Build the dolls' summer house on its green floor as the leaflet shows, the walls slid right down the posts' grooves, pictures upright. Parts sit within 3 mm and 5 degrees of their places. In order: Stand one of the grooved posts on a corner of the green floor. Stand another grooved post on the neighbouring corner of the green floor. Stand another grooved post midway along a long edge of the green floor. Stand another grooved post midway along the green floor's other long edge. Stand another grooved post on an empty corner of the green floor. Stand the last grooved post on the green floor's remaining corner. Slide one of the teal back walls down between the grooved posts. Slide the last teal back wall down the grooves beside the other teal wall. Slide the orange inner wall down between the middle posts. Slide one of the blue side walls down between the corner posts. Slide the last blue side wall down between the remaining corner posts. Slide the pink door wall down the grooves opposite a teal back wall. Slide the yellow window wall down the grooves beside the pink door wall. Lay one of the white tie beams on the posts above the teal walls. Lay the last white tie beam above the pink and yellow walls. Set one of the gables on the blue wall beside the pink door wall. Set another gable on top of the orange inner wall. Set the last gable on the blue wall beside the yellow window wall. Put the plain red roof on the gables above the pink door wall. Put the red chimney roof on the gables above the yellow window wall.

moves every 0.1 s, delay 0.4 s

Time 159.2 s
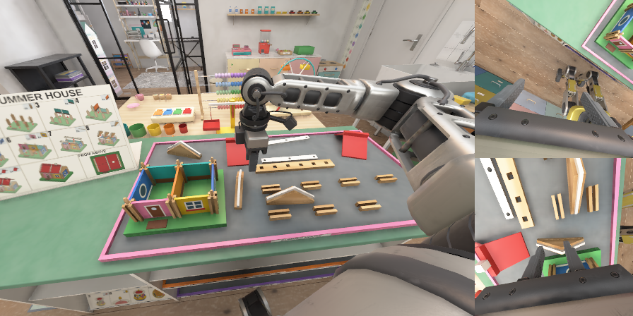C542 R512582335500600500512500401038e581532322 L405532240500600500591500542110e391498173 E475542

R541515529500501500500e515503488
R540515529e512504490
R538514528e508502493
R534513525
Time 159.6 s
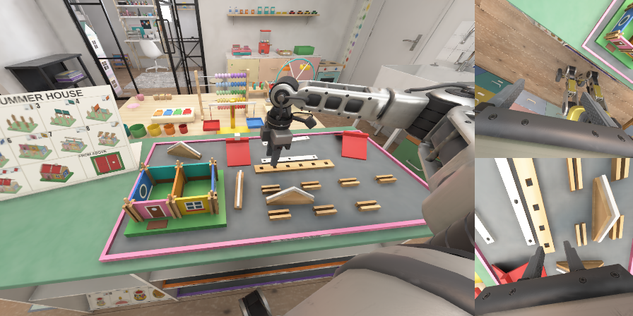C542 R533591350500600499512499401038e595533313 L405532240500600500591500542110e391498173 E475542

R528510519
R519507514
R511504508
R504502503
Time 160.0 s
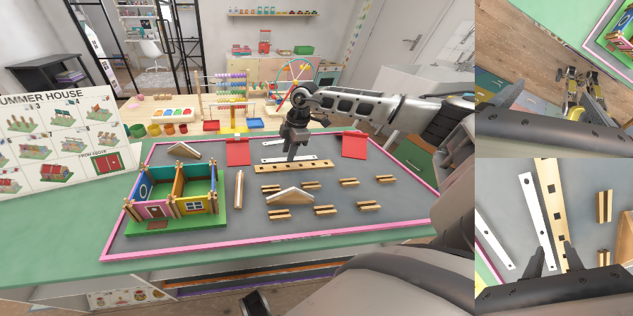C542 R548596361500600499511499401038e598535310 L405532240500600500591500542110e391498173 E475542

R501500501
hold
hold
hold
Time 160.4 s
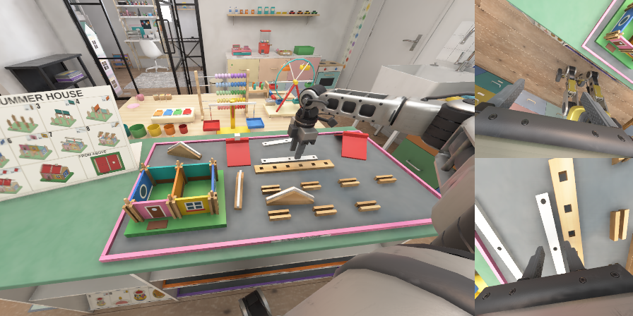C542 R555599366500600499511499401038e599535309 L405532240500600500591500542110e391498173 E475542

hold
R499500500
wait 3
R493500499
R486500498
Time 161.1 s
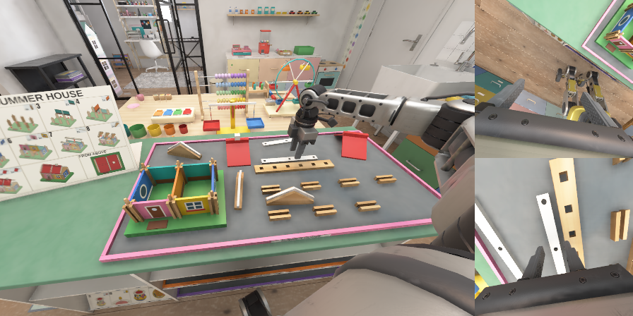C542 R555599366500600500511500401038e599535309 L405532240500600500591500542110e391498173 E475542

R485500498
R489500498
R494500499
hold
hold
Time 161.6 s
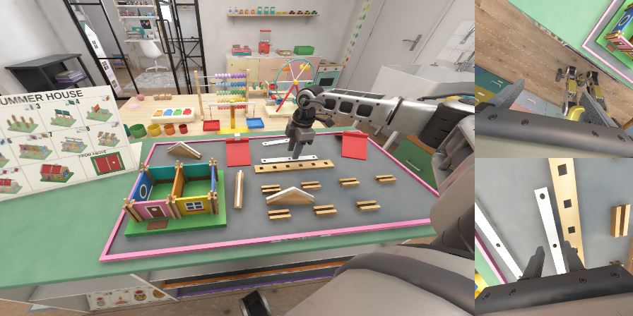C542 R551599365500600500511500401038e597536311 L405532240500600500591500542110e391498173 E475542

hold
hold
hold
hold
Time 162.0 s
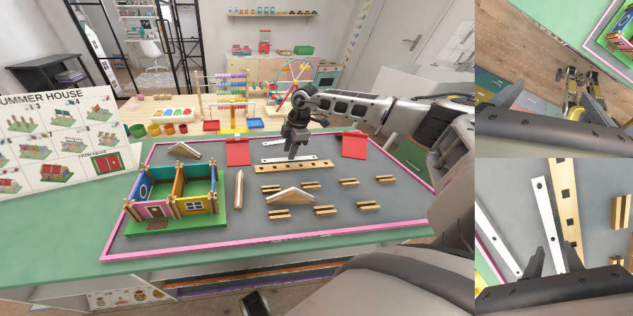C542 R549599365500600500511500401038e596536311 L405532240500600500591500542110e391498173 E475542

hold
R492500499500500500462
R483500498
R474500497
R468499497
R463499496
R461500496
R465503496
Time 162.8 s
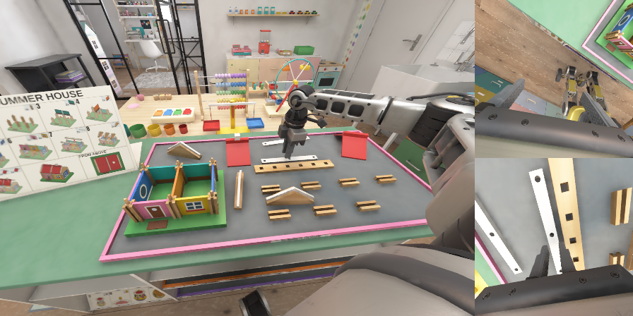C542 R544599365500600500511500401000e593537314 L405532240500600500591500542110e391498173 E475542

R471505497
R480508498
R489510499500501500500
R495511499e496499502
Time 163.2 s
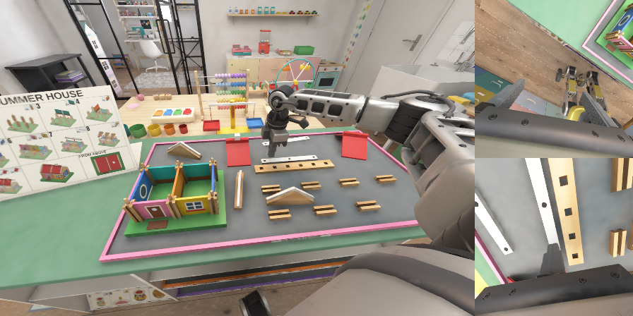C542 R530599363500600500511500401000e586538319 L405532240500600500591500542110e391498173 E475542

R499511499e498500501
R500507500
R501505500
R503502501
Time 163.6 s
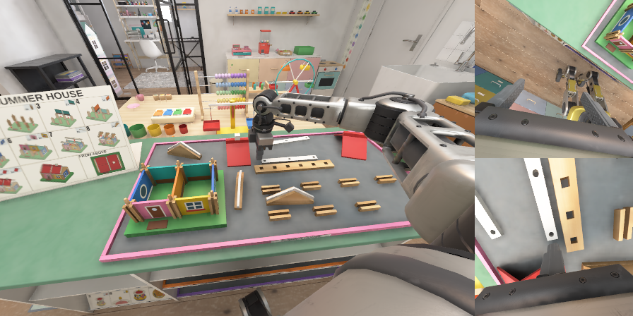C542 R520602362500600500510500401000e579540322 L405532240500600500591500542110e391498173 E475542

R507500501
R514500501
R520500502
R522500503
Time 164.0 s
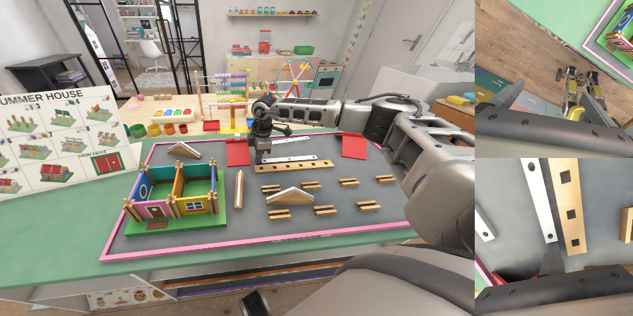C542 R520606362500600500510500401000e579540322 L405532240500600500591500542110e391498173 E475542

R523500502
R523500502
R522500503
R517500502
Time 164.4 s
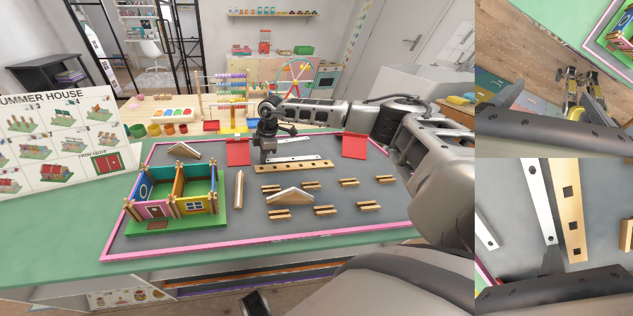C542 R527606363500600500510500401000e584539319 L405532240500600500591500542110e391498173 E475542

R511499501
R505494500
R503489501
R509485502
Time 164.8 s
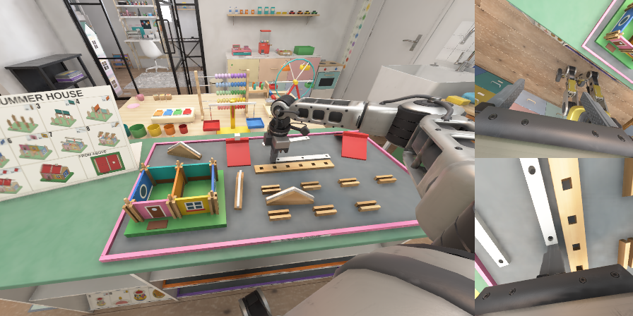C542 R537606364500600500510500401000e590539316 L405532240500600500591500542110e391498173 E475542

R519484502500500500540
R531490503500500500540
R540497504500500500533
R544500504
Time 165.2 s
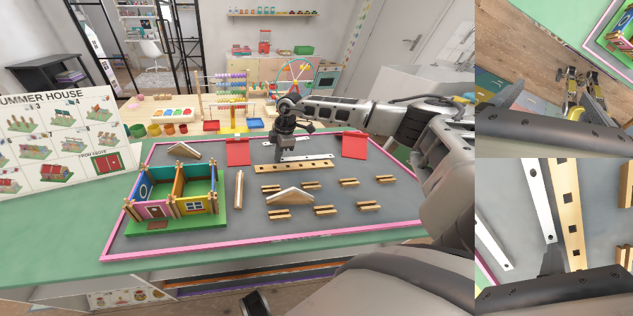C542 R539603364500600500510500401000e591538315 L405532240500600500591500542110e391498173 E475542

R545500505
R545501505
R544501505
R544500505
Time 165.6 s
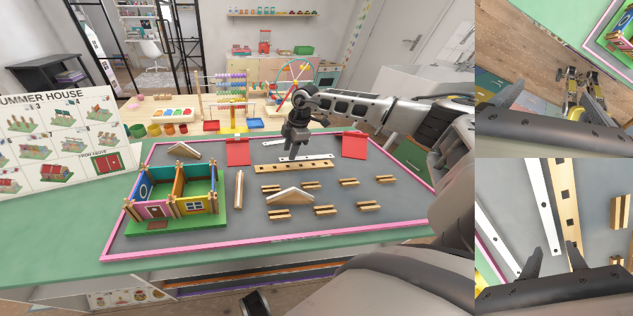C542 R554599366500600500510500401046e600536309 L405532240500600500591500542110e391498173 E475542

R543500505
R539500504
R534500503
R525500502
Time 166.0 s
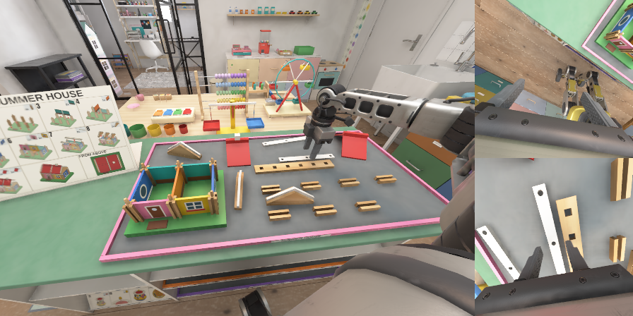C542 R574599368500600500510500401046e605535303 L405532240500600500591500542110e391498173 E475542

R517500502
R509500501
hold
hold
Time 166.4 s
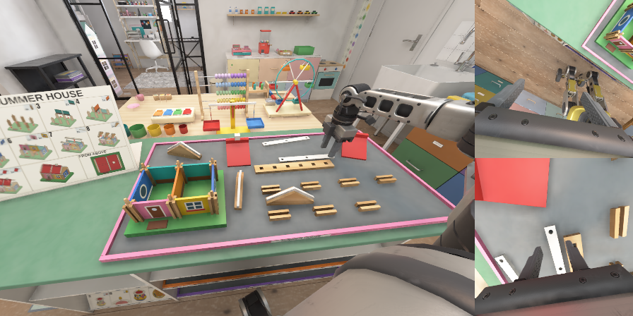C542 R589599369500600500510500401046e607534300 L405532240500600500591500542110e391498173 E475542

hold
R500508501
R500516501
R499517500
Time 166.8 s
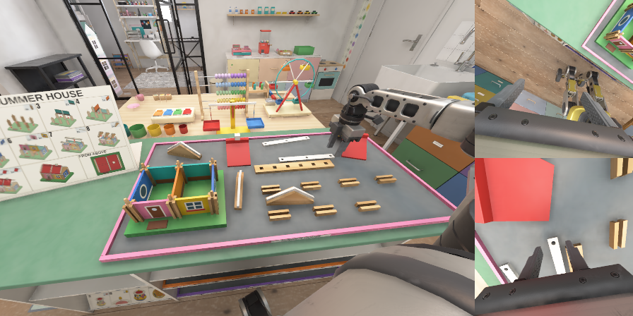C542 R594599370500600500510500401046e608534300 L405532240500600500591500542110e391498173 E475542

R500512500
R500508500
R500505500
hold
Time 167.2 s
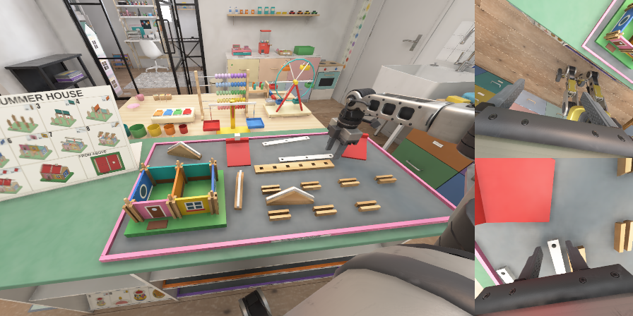C542 R594603370500600499510499401046e607535300 L405532240500600500591500542110e391498173 E475542

hold
hold
R500500500500500500460
R500500500500500500460
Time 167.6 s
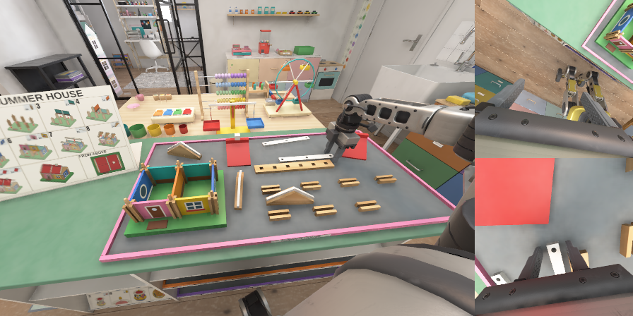C542 R594607370500600500510500401046e607536301 L405532240500600500591500542110e391498173 E475542

R500500500500500500460
R500500500500500500479
hold
hold
R500497500
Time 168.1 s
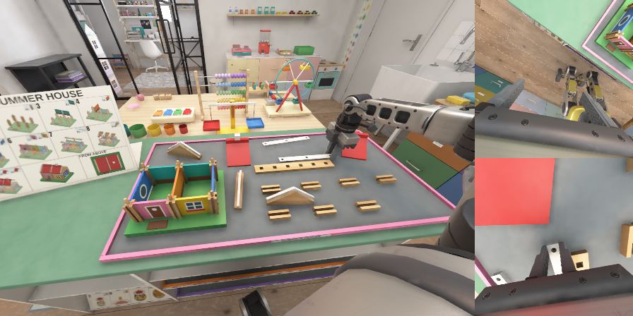C542 R594607370500600500510500401021e607536301 L405532240500600500591500542110e391498173 E475542

R500491500
R500483500
R500475500
R500473500
R500476500
R500484500
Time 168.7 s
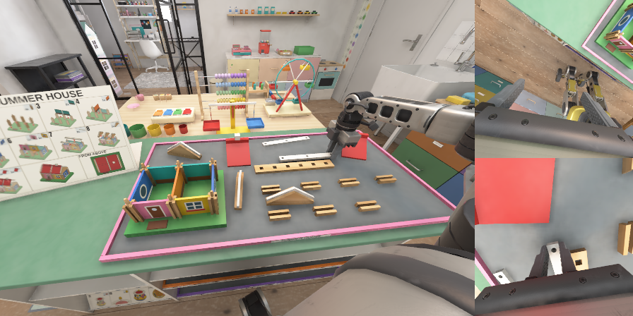C542 R594604370500600500510500401021e607536301 L405532240500600500591500542110e391498173 E475542

hold
R500499500
hold
hold
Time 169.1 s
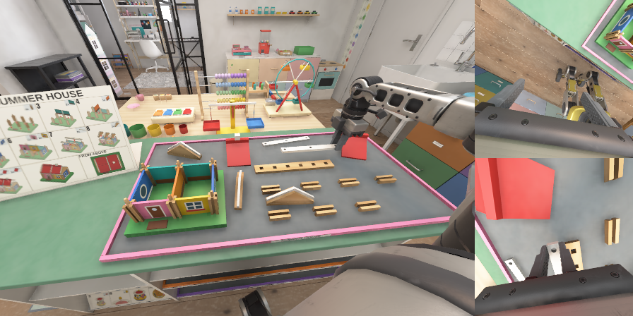C542 R594593370500600500510500401021e608533300 L405532240500600500591500542110e391498173 E475542

R490497497
R479494494
R469491491
R461489489
R455487487
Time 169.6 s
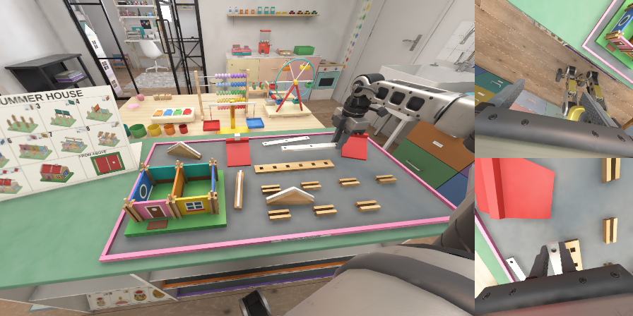C542 R593592370500600500510500401021e608533299 L405532240500600500591500542110e391498173 E475542

R452487486e494496508 Le500501500
R451487486e491495511
R451486486
R452487486
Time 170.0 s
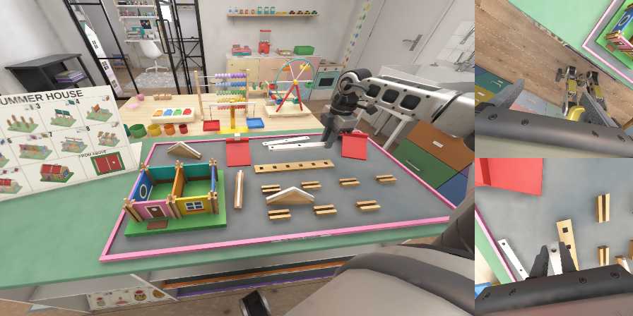C542 R578588366500600500510500401021e608533300 L405532240500600500591500542110e391498173 E475542

R452486486
R451486486
R451486486
R452487486
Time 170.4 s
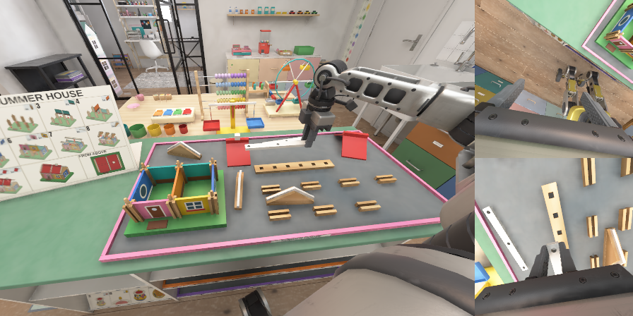C542 R554581359501600500510500401021e603531306 L405532240500600500591500542110e391498173 E475542

R452487486e472494519
R451489486e467491520
R451491486
R450495486
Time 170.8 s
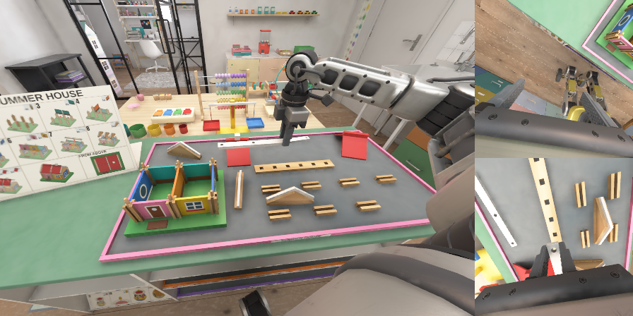C542 R532575352500600500510500401021e592531315 L405532240500600500591500542110e391498173 E475542

R450498486
R450500486
R451501486
R456502487
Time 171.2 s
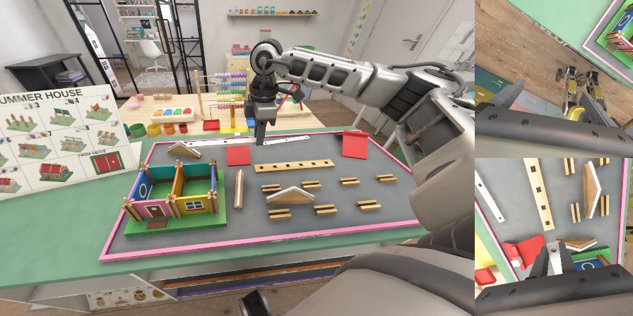C542 R513570347501600500510500401021e581527321 L405532240500600500591500542110e391498173 E475542

R463504489500499500500
R474508493
R485510496
R494507498
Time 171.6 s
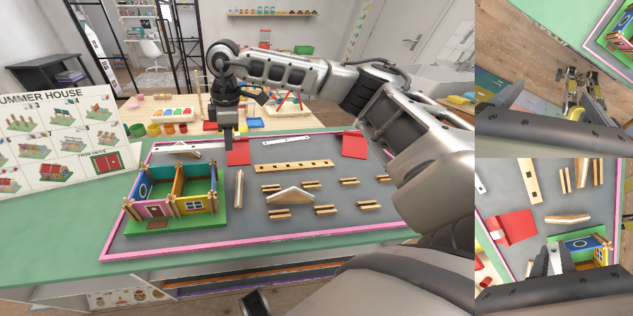C542 R489571340501600500510500401021e559527328 L405532240500600500591500542110e391498173 E475542

hold
hold
hold
R500504500
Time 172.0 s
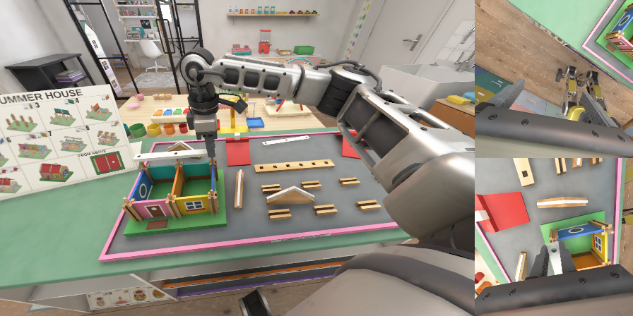C542 R481574338501600500511500401021e551528328 L405532240500600500591500542110e391498173 E475542

R500508500
R500509500
R500507501
R500506501
R500506500
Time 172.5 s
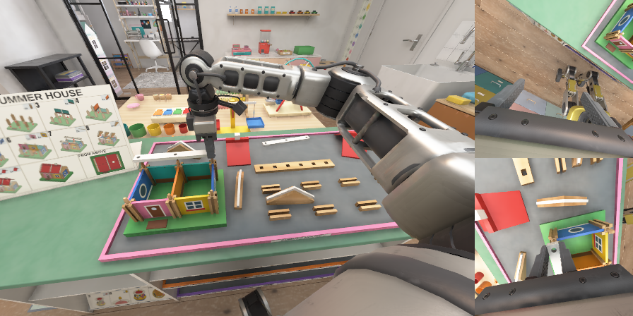C542 R481575338501600500511500401021e552529329 L405532240500600500591500542110e391498173 E475542

hold
hold
hold
R500505500
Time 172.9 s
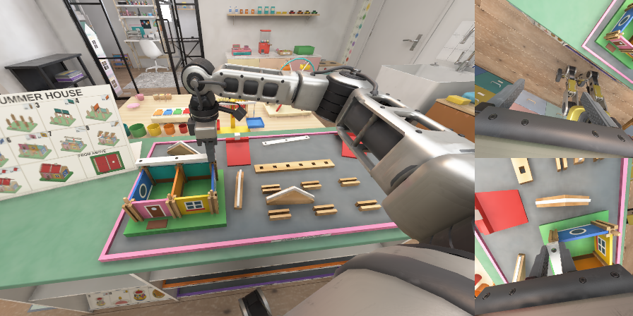C542 R481579338501600500511500401021e552530329 L405532240500600500591500542110e391498173 E475542

R500509500500500499500
R500508500
hold
R500502500
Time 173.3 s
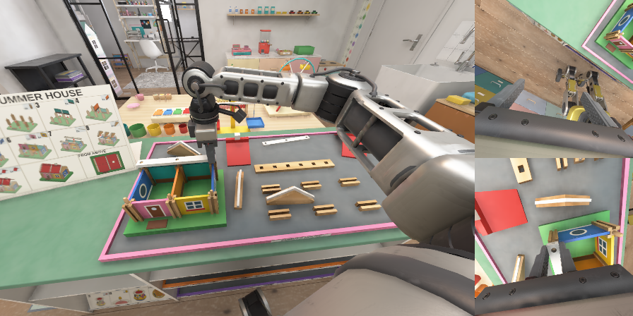C542 R481579338501600500511500401021e552531329 L405532240500600500591500542110e391498173 E475542

hold
hold
hold
R500500500501500499515
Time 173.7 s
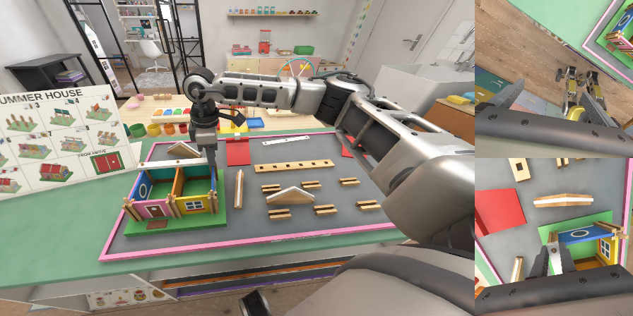C542 R481582338501600500511500401021e552532329 L405532240500600500591500542110e391498173 E475542

hold
hold
hold
R500497500
R500492500
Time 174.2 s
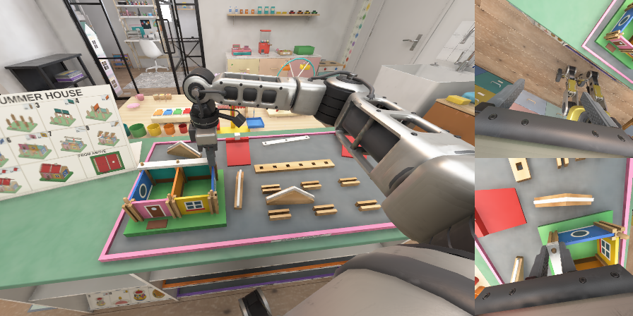C542 R481582338501600500511500401030e552532329 L405532240500600500591500542110e391498173 E475542

R500485500
R500480500
R500481500
R500486500
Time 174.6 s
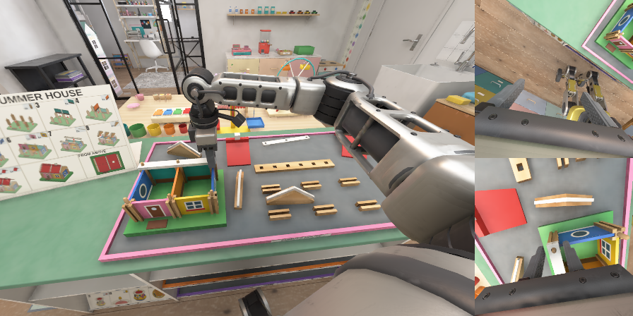C542 R481581338502600500511500401036e551531329 L405532240500600500591500542110e391498173 E475542

R500492500
hold
hold
R500500500
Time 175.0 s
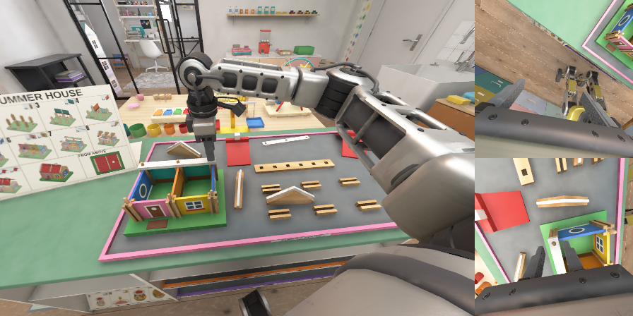C542 R481574338502600501511500401036e551528329 L405532240500600500591500542110e391498173 E475542

hold
B500500505
B500500517
B500500528
B500500530
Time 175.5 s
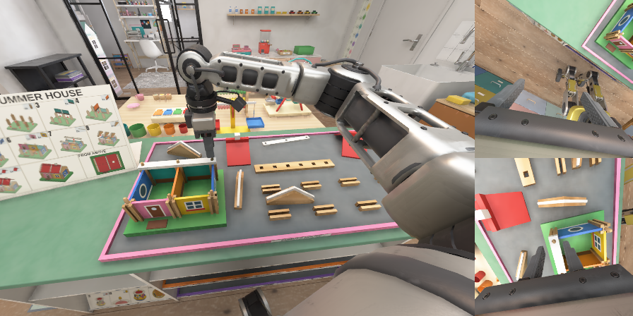C542 R481572338502600501511500401036e551527328 L405532240500600500591500542110e391498173 E475542

B500500518
hold
hold
hold
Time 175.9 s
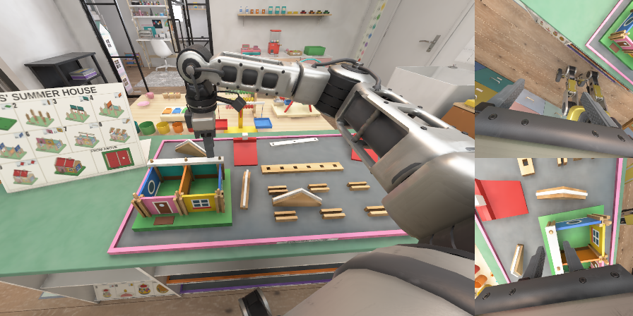C542 R481572338502600501511500401036e551527329 L405532240500600500591500542110e391498173 E475542

hold
R508501505500500500510
R518502511
R528502517
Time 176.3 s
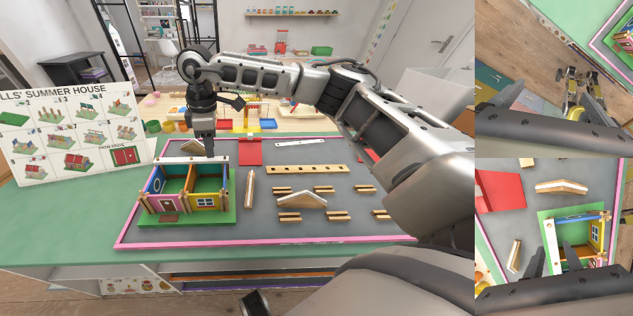C542 R481572338502600501511500401036e551527328 L405532240500600500591500542110e391498173 E475542

R534503521500499500500
R538506524
R541509526
R541511526500500500500
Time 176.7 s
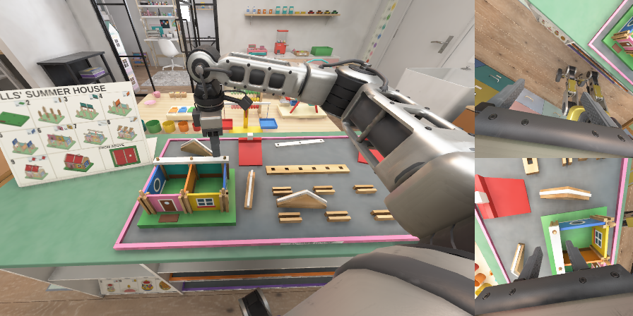C542 R488573342502600501511500401046e557528328 L405532240500600500591500542110e391498173 E475542

R541512526
R541512525500499500500
R541512525
R540513526500499500500
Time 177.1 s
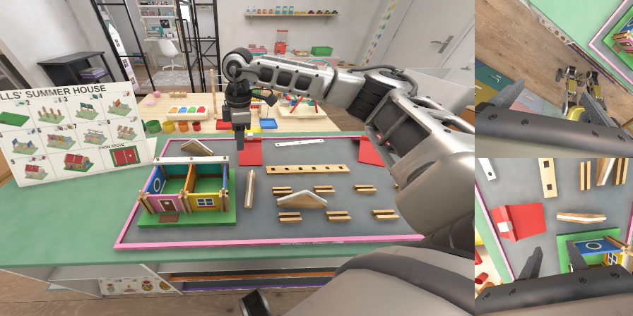C542 R504576352502600500512500401046e568529326 L405532240500600500591500542110e391498173 E475542

R540513526
R540514525
R540515525
R540516525500499500500
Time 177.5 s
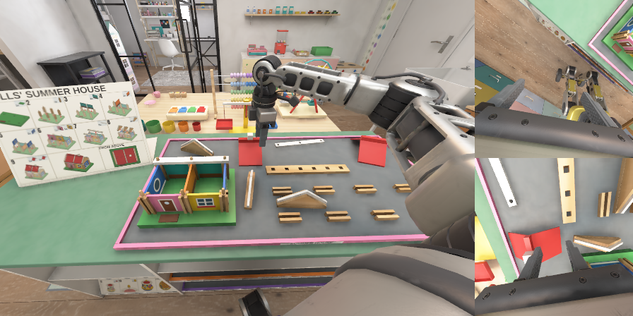C542 R524582365501600500513500401046e581532321 L405532240500600500591500542110e391498173 E475542

R540516525500499501500
R540516524
R539515524
R535514522
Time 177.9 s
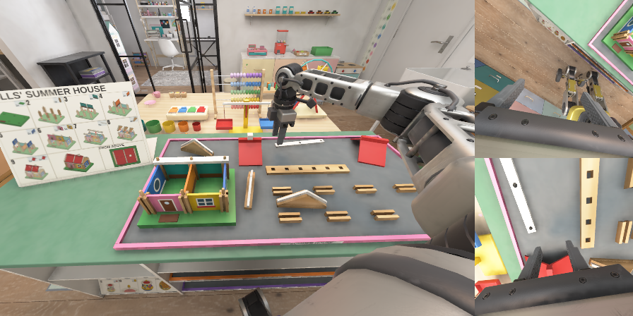C542 R540588375501600500514500401046e585534319 L405532240500600500591500542110e391498173 E475542

R530512520501499500500
R522509515
R515506510
R507503505
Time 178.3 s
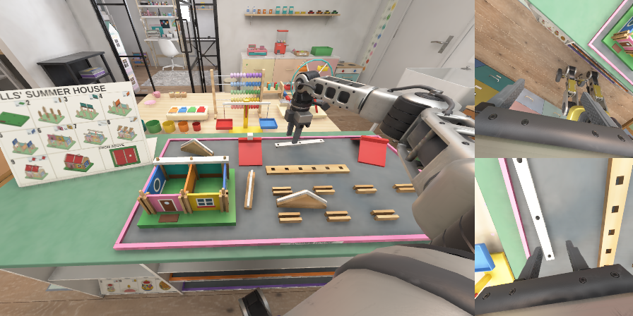C542 R559596386500600499514499401046e585537319 L405532240500600500591500542110e391498173 E475542

hold
hold
R499508500
R499515500
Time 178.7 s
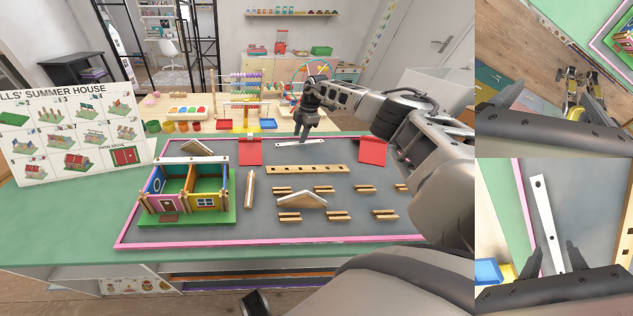C542 R567599391500600500515500401046e582538321 L405532240500600500591500542110e391498173 E475542

R499516500
R500512500
R500507500
R500504500
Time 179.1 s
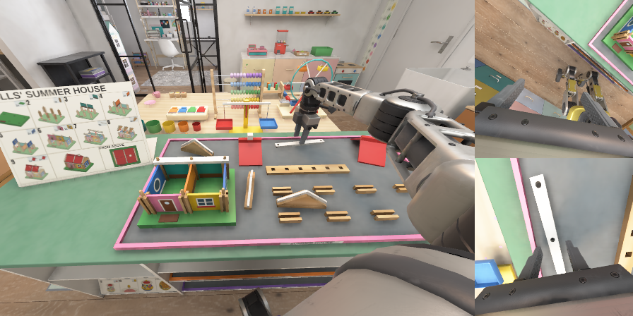C542 R566602391500600500515500401046e581539321 L405532240500600500591500542110e391498173 E475542

R500502500
hold
hold
R500500500500500500460
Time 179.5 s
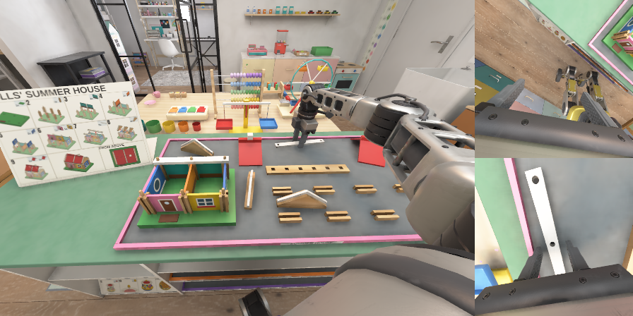C542 R566606391500600500515500401046e580541321 L405532240500600500591500542110e391498173 E475542

R500500500500500500460
R500500500500500500462
hold
R500499500
R500494500
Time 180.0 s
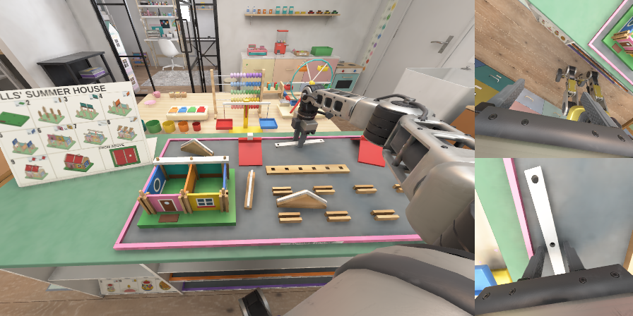C542 R566606391500600500515500401021e580541321 L405532240500600500591500542110e391498173 E475542

R500488500
R500479500
R500473500
R500474499499500500500
R500479500
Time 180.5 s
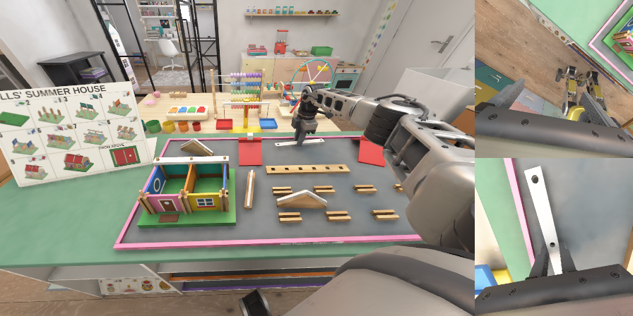C542 R566605391500600500515500401021e581540321 L405532240500600500591500542110e391498173 E475542

R500489500
R500497500
hold
hold
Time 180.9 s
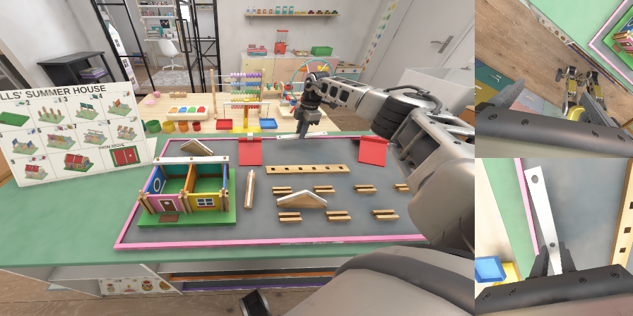C542 R566593391500600500515500401021e582536321 L405532240500600500591500542110e391498173 E475542

R493495495e506495496
R486489489500501500500
R479483482
R473480478500501500500
